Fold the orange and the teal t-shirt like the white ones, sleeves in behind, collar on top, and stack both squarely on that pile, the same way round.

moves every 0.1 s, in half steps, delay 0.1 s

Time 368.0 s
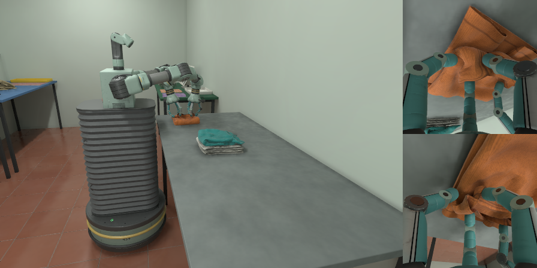C519 R487609675488599498404488476039t500472647i524514647m476514647e472530612 L460608668529595493526499597043t500529647i525485646m475485647e433538740

R502486493504500501500 L494486502494500502500
R503484491504500501500 L493484504494500502500t500501500
R503482491504500501500 L494480506494502502500
R503480491504500501500 L492480507494502502500t500501500m499500500
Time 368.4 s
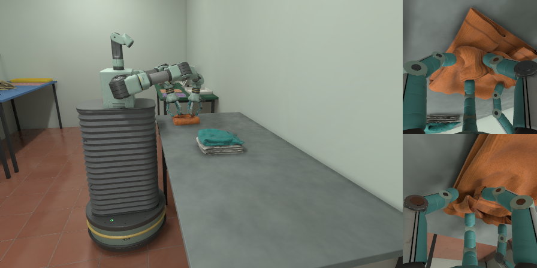C519 R488607674487599500404488476040t500472647i524514647m476514647e473529610 L459607669528595489526503597046t500530647i527484646m473484647e430537743

R503478491504500501500 L492478507494502502500t500501500i501500500
R503478489504500501500 L492478507494500502500t500501500
R503476489504500501500 L492476507494500502500t500501500
R503476489504500501500 L492476507494500502500t500501500i501499500m499499500
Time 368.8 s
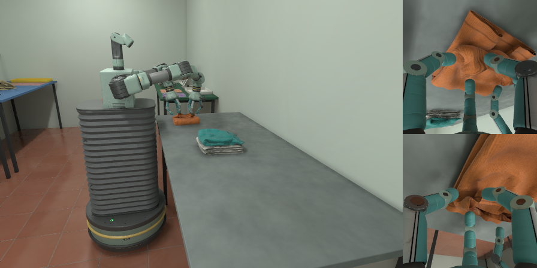C519 R489604673487599503404488476040t500472647i524514647m476514647e474527607 L458603670527595486527507596048t500532647i527484647m473484647e426537746

R505474488504500501500 L492476507494500502500t500501500
R502476487504500501500 L492476507494500502500
R501482489
hold
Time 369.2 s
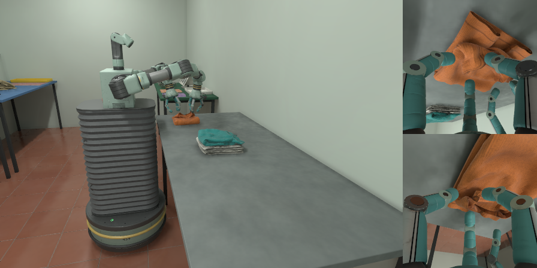C519 R489600672487599505404488475040t500472647i524514647m476514647e475524604 L457600672526595483527510596050t500533647i528484647m472484647e422536749

L497496499
hold
hold
hold
L499496498
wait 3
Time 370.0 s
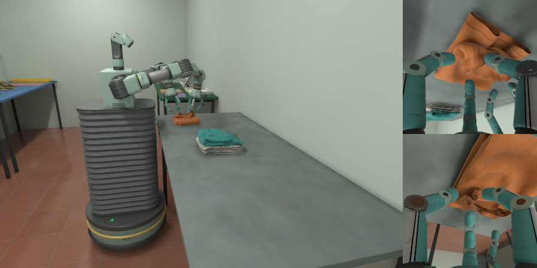C519 R490599671487599506404488475040t500472647i524514647m476514647e475524603 L456599672526595482527511596050t500533647i528484647m472483647e421536750

R493498492506494498500t500501500i499499500m501499500 L495496510501502502500
R489498485511486496500 L492496521499502504500t500501500
R484496478515480495500t500505499i495497498m506497498 L491496532500502506500
R481496474517478493500t500503500i497498500m503499500 L490496535501502508500
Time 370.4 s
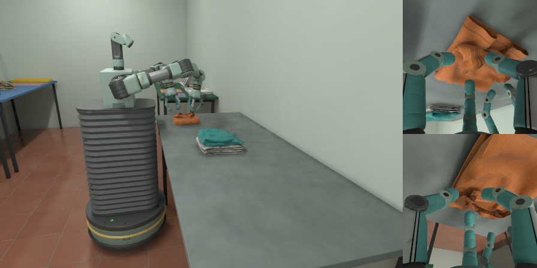C519 R489599670487599508405490471038t500473647i524514647m476513647e476524601 L456599675524595481527512596050t500533647i528484647m472483647e420536751

R479498473517478493500t500504499i495497499m506497498 L489494539502502508500e463494522
R478500471517480493500t500501500i499499500m501499500 L489494544502502508500i501500500m499500500e461494521
R476500470515480495500t500503499i498499499m503498499 L488494548502500508500e455496525
R475500468515480495500t500506498i494497498m506496498 L485494553501500508500e448500527
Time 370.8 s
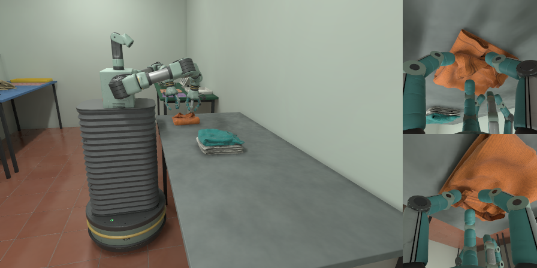C519 R486599666490598516409498459029t500477646i520511646m481511646e478522591 L454598682520596482528512595051t500534647i529484647m471483647e413535755

R474500464515478495500t500501500i498499500m501499500e510498444 L485494557501502508500
R474502464517478493500t500505499i493496498m506496498 L484494562501502508500i501499500
R473504462517478493500t500499501i501501501m500501501 L484494562502502508500
R474506464517478493500t500504499i495497498m506497498 L485492564502502508500
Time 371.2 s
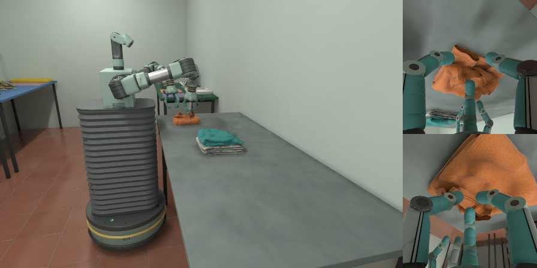C519 R482600661491597524415505448019t500482645i515509645m485508645e480522581 L452598692515597482528514595052t500534647i529483647m471483647e404535759

R477506467515478495500t500499501i501501501m499501501 L484492562
R481506473515478493500t500504499i495497498m505497498 L486494561501502508500t500501500m499499500
R485508480517480493500t500499500i501501501m499501501 L487494557
R489510485517480493500t500505498i494497498m506496498 L487496552501500508500
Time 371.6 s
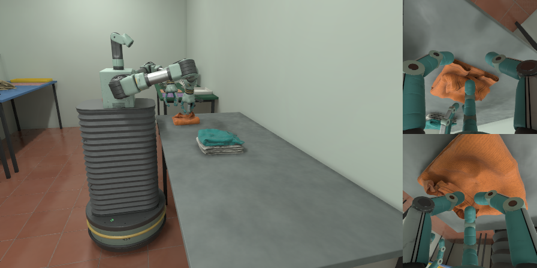C519 R478601657491595531422513438014t500483645i513508644m488507644e481523572 L449597702511598482528514595053t500534647i530483647m470483647e395536763

R493512490511486496500t500499500i501501501m498501501 L487496544502500508500
R498514494t500504499i495497498m504497498 L489496537502502508500
R497516497t500497502i505502503m495503503 L491496530502502508500
R499520498 L494496527502502508500
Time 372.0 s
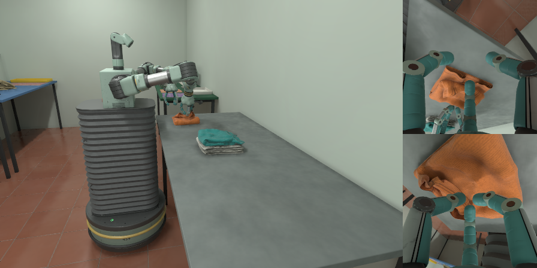C519 R477603656491593536428519434010t500485644i511506644m490506644e482526567 L448597710507598483528515595054t500535647i530483647m470483647e389537764

R497522499 L494496521
R499524498 L495496518
R499522496 L496496514
R497522497 L495498512
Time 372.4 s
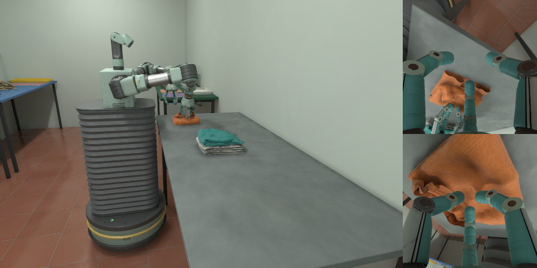C519 R477607656491593536428519434019t500482646i516509647m485509647e482528568 L447597714504599483528515595054t500535647i530483647m470483647e387537765

R497520497 L496498508
R497518499 L496498506
R499516498
R499514498 L497496503
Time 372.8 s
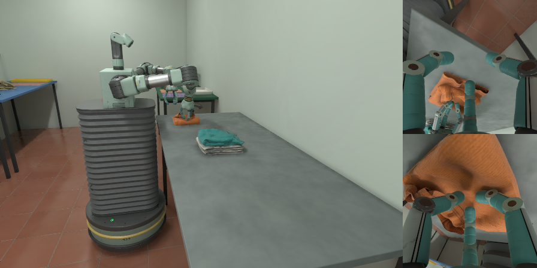C519 R477611656491593536428519434019t500482646i516509647m485509647e483531568 L446597716504599483528515595054t500535647i530483647m470483647e386537765

R497514499
R497512499
R497508499
R499504496
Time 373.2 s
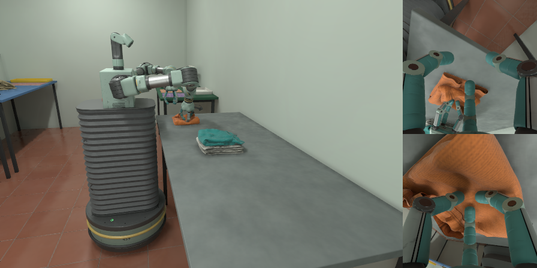C519 R477614656491593536427519434019t500482646i515508647m485509647e483532569 L446597716504599483528515595054t500535647i530483647m470483647e385538765

hold
Ri501501500
hold
Ri502502501
R497498499t500497500i504503501m497502500
R498496501i505504501
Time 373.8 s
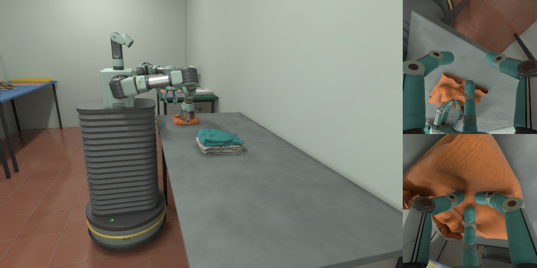C519 R477614655491593536427519434018t500482646i514508646m485509647e483533569 L446597716504599483528515595054t500535647i530483647m470483647e385538765

R497496503i506504502m497502500
R497496505t500497500i508505502m496502500
R496496506t500497500i509505502
R497496505t500495500i510506501m496502500
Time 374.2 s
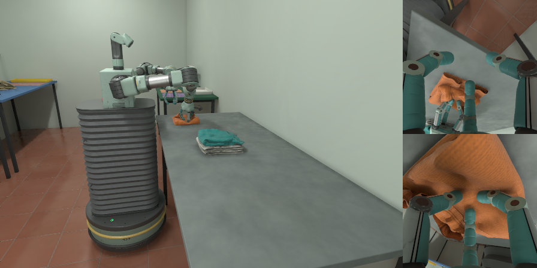C519 R477614656491593536428519434027t500478646i518511646m481511647e483533569 L446597716504599483528515595054t500535647i530483647m470483647e385538765

R497496505i510506501
R497496503t500495500i511507501m495503500
R497496503i510507501
R497496505497500499500t500495500i512507501m495503500
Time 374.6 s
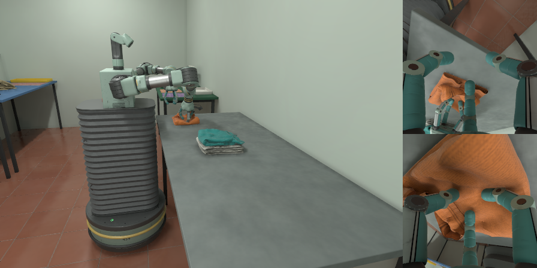C519 R477613658491593536428519434038t500473646i525514646m477513647e483533570 L446597716504599483528515595054t500535647i530483647m470483647e385538765

R496498506493500498500t500496500i511507501m496502500
R496498508491500497500t500495500i512507501m495503500
R496500508491500497500t500496500i511506501 L499498498
R496500508491500497500t500495500i511506501m495503500
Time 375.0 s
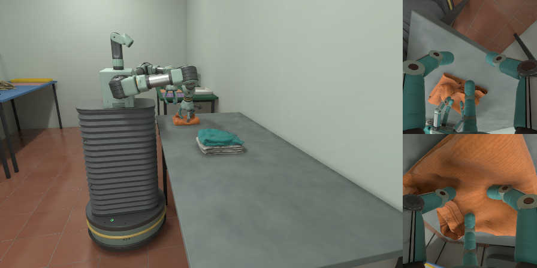C519 R476613659492594533428517433051t500468646i532519646m472516647e483531573 L446597716504599483528515595054t500535647i530483647m470483647e385538765

R496502506491500499500t500495500i510506501
R497502505491500499500t500495500i511506501m496503500
R497502505493500498500t500495500m496502500
R496500506493500498500t500496500i511506501m496502500
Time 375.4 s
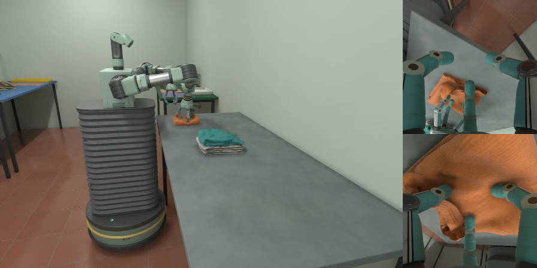C519 R476613660493596528428514432063t500462646i536521646m468519647e482529578 L446597716504599483528515595054t500535647i530483647m470483647e385538765

R496500506t500496500i511506501m496502500
R496500506496500499500t500496500i511506501m496503500
R497502505496500499500t500496500i510505501m496503500
R497502505496500499500t500495500i510506500m495503500
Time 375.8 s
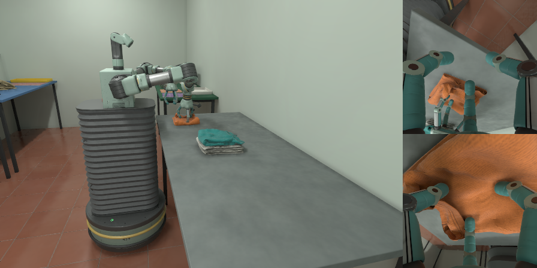C519 R476613662494597524428513432073t500457646i542524646m463521647e481528582 L446597716504599483528515595054t500535647i530483647m470483647e385538765

R496502508496500499500t500496500i510505500
R496502508496500499500t500495500i511506500m495502500
R497502505t500496500m496502500
R497502505497500499500t500495500i510505500m495503500
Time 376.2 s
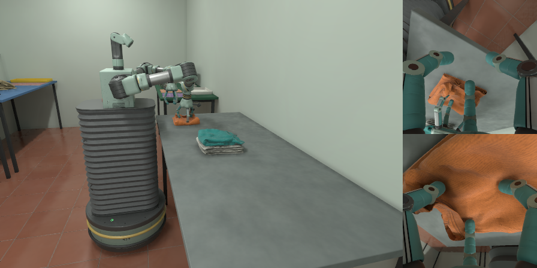C519 R475613663494598521428511431084t500452646i547527646m458524647e481527585 L446597716504599483528515595054t500535647i530483647m470483647e385538765

R497502505497500499500t500496500
R497502505t500495500i510505500m496503500
R497502505497500499500t500496500m496502500
R497502505t500495500i509505500m495502500
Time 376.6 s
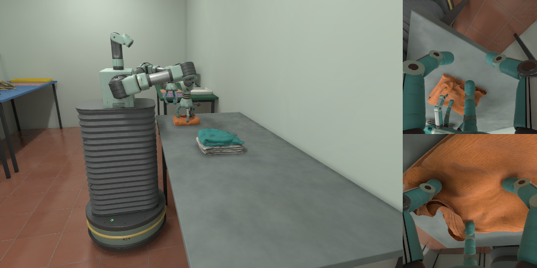C519 R475613664495598519428510431095t500446646i552530646m454527647e480527588 L446597716504599483528515595054t500535647i530483647m470483647e385538765

R496502506497500499500t500496500m496502500
R496502506t500495500i508504499m496503500
R496502506t500496500m496502500
R497502505500500500500t500495500i508504499m495503500
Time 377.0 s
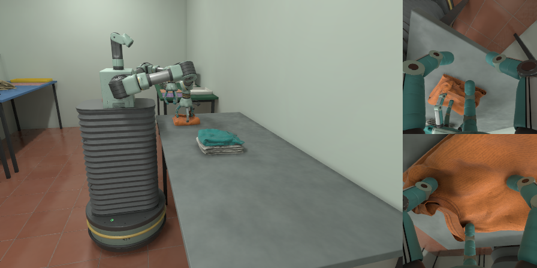C519 R475613666496598517428509431106t500441646i557533646m449530647e479526591 L446597716504599483528515595054t500535647i530483647m470483647e386538765

R497502505i506503499
R497500505498500501500t500495500i507504499m496503500
R497500505i505503499
R496500506t500495500i506503499m496502499
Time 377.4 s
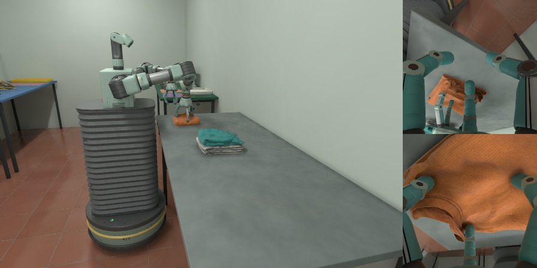C519 R474613667496599516428508431117t500436647i562535646m444532647e479526593 L446597716504599483528515595054t500535647i530483647m470483647e386538765

R496500506499500498500i504502500m497501500
R496500506t500495500i505503500m495503500
R497500505t500497500i503502500m497502500
R497500505500500500500t500495500i504503500m495503500
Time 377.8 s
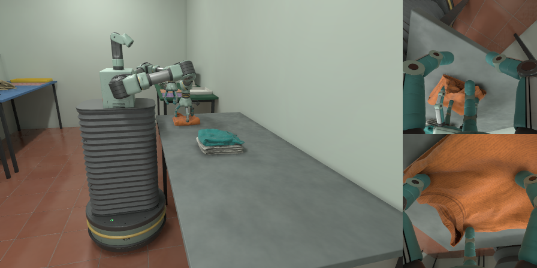C519 R474613668497599514429508430127t500431647i566538646m440535647e478526595 L446597716504599483528515595054t500535647i530483647m470483647e386538765

R497500505
R496500506498500501500t500494500i505503500m495503500
R496500506t500497500i503501500m497501500
R496500506t500495500i504502500m496502500
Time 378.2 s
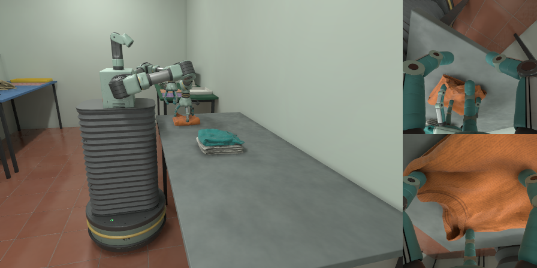C519 R474613670496599513428507430138t500425647i570540646m435538647e478526596 L446597716504599483528515595054t500535647i530483647m470483647e385538765

R497500505
R498498507500500500500t500494500i504503500m496503500
R497498505t500496500m497502500
R497500505
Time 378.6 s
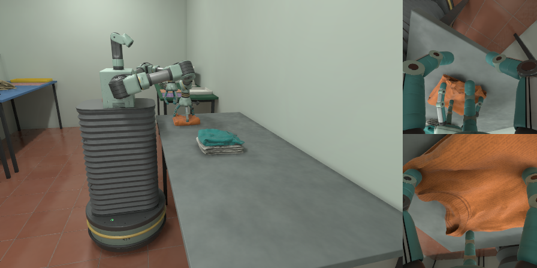C519 R473613671497599512428506430142t500419647i574543646m430541647e477526598 L446597716504599483528515595054t500535647i530483647m470483647e385538765

R498500501i499500500
hold
Ri497498501
Ri496498501
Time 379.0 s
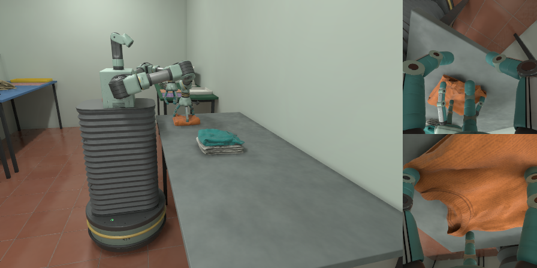C519 R473613671497599512429506430142t500418647i575544645m429541647e477526599 L446597716504599483528515595054t500535647i530483647m470483647e386538765

Ri496498502
Ri496497502
Ri496497502
Ri495497502
Ri495497502
hold
hold
Ri496498501
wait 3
Ri498498502
hold
hold
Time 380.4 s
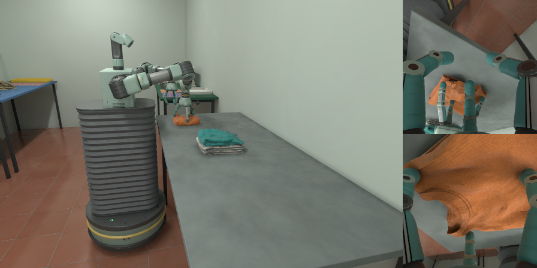C519 R473613671497599512429506430142t500418647i570541647m429541647e477526599 L446597716504599483528515595054t500535647i530483647m470483647e385538765

R497484499i498499501
R497472499
R497460499
R499456498i499500500
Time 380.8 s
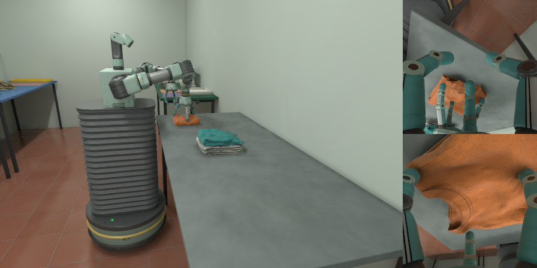C519 R473611672497599512428506430142t500418647i569540647m429541647e477525599 L446597716504599483528515595054t500535647i530483647m470483647e385538765

R499456498i501501499
R499460496i502501499
R499464496
R497468497
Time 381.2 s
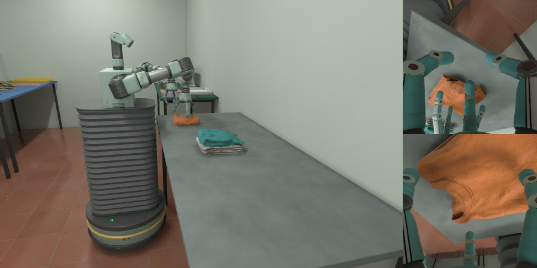C519 R473604672497599513428506430142t500418647i570541647m429541647e476521598 L446597716504599483528515595054t500535647i530483647m470483647e385538765

R497472499
R499476498500502500500t500504500i498499500m503498500
R503480495497506499500t500506502i492496503m508495503
R508482491497512499500t500503500i498499500m502498500
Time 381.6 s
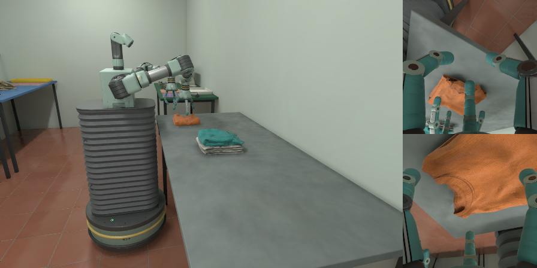C519 R473600672496599513428506431142t500420647i569540647m431540647e475519597 L446597716504599483528515595054t500535647i530483647m470483647e385538765

R517484486496516499500t500504499i497498499m503498499
R524486482496518501500t500502499
R533488477496518501500t500503499i498499499m503499499
R538488473496518501500t500503500i497498500m504498500 L498498494503500501500
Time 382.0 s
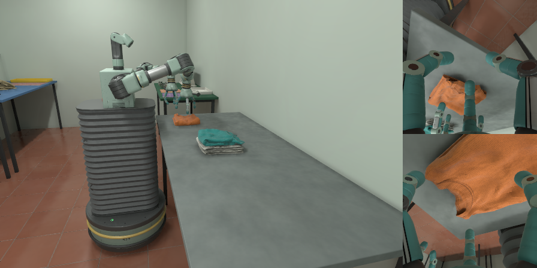C519 R476598670498599511422505437134t500425647i565537647m435537647e475517597 L446597716504599483528515595054t500535647i530483647m470483647e385538765

R543488471496516499500t500504500i496498500m505497500 L499498492504500501500
R547488470496518499500t500507500i493496500m504497500 L501498489506500500500
R548490468496518499500t500508500i496498500m504497500 L503496489506500500500
R547492470496518499500i494496500m504498500 L504496486
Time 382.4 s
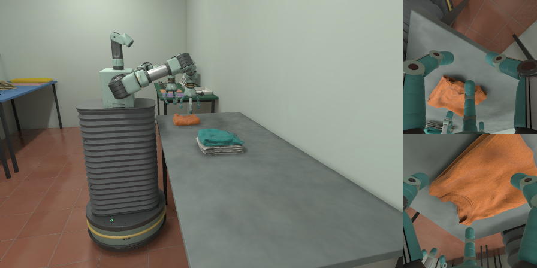C519 R484596665498600508416503445121t500431647i559534647m440534647e475516594 L446597716503599486528513595054t500535647i530483647m470483647e387537765

R543494471494516500500t500507500i496498500m505498500 L505498484504500501500
R538494475494516500500t500507500i493496500m505498500 L505498482504500501500
R534496476496514499500t500507500i496498500m504497500 L506500479505500503500
R529498478498514501500t500506500i496498500m504497500 L505498477505500503500
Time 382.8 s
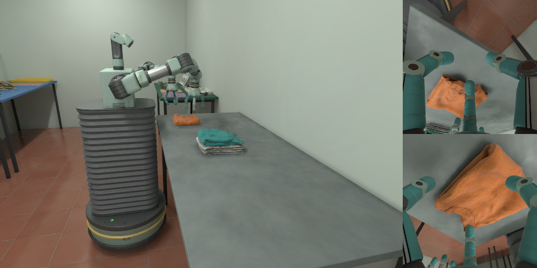C519 R491595661499600505412501453107t500440647i554531647m445532647e476516592 L447597713503599488528510595054t500535647i530483647m470483647e390536764

R527498481498512501500t500505500i496498500m504497500 L507498475504500501500
R526498481498510501500t500506500i496498500m505497500 L508498472506500500500e536484486
R526498481497510499500t500505500i496497500m505498500 L507498470
R526498481497508499500t500506500i493496500m508496500 L509498470504500501500
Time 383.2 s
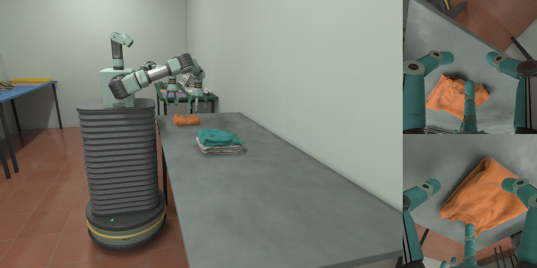C519 R496596658499600504409500460096t500447647i549529647m450528646e476517591 L449597710502600491528508596054t500535647i530483647m470483647e395535762

R526500481497510499500t500505500i496497500m505497500 L509500468504500501500
R524500484497510499500t500506500i493496500m504497500 L511500467504500501500
R522500484497510499500t500504500i496498500m504497500 L512500465506500500500
R522500484497510499500t500504500i496498500m504497500 L511500463505500503500
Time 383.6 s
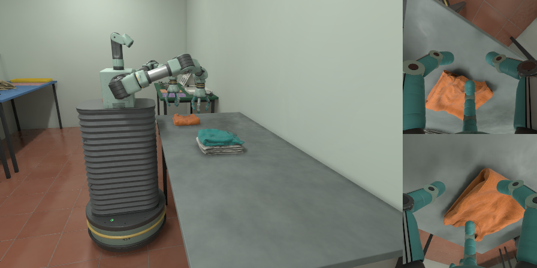C519 R501596655499600503406500465082t500453647i543525647m456525646e477517590 L451598705502600494528505596054t500535647i530483647m470483647e401532760

R522502484497510499500t500505500i496498500m504498500 L511500463505500503500
R520502485498510501500t500505500i496497500m505498500 L511500461504500501500
R520504485498510501500t500505500i496497500m504498500 L512498460504500501500
R519504486498508501500t500505500i493496500m507496500 L514498460506500500500
